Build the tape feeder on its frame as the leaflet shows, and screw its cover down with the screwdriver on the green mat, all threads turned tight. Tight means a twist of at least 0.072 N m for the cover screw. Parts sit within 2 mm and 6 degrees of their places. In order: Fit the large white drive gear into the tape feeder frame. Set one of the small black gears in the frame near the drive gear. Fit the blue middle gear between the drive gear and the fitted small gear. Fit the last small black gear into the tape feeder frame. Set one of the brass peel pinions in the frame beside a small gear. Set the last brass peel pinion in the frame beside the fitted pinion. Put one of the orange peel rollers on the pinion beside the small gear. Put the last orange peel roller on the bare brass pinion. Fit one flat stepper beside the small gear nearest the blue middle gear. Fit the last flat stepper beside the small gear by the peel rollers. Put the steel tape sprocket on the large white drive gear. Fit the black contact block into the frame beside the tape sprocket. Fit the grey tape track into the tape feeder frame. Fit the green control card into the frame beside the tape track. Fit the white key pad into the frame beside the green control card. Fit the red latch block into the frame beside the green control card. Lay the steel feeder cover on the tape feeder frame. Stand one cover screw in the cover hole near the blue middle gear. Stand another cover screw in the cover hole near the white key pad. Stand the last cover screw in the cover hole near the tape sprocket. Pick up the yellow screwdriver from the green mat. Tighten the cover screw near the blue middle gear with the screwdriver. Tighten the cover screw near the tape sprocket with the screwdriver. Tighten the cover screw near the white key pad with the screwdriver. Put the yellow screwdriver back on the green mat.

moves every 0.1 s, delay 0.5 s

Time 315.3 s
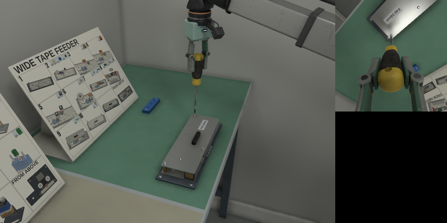C530 R524589471500600500413500451032e544538457

R499505500500572500500
R499505500500573500500
R500505501499573500500
R500505502499573500500
R500504502499572500500
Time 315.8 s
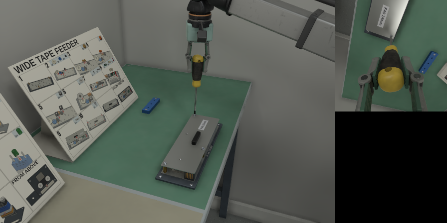C530 R524589471500600500401500517032e544538457

R500504500500572500500
R499504500500572499500
R499504500500573499500
R499504500500573499500
R501504500500573500500
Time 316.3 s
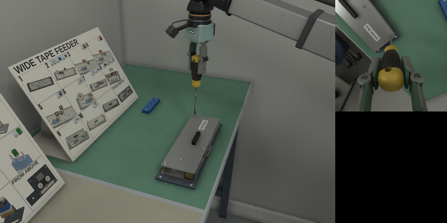C530 R524589471500600500453500588032e544538457

R501504500500573500500
R501504500500573500500
R501504501499572500500
R499504501499572499500
R499504501499572499500
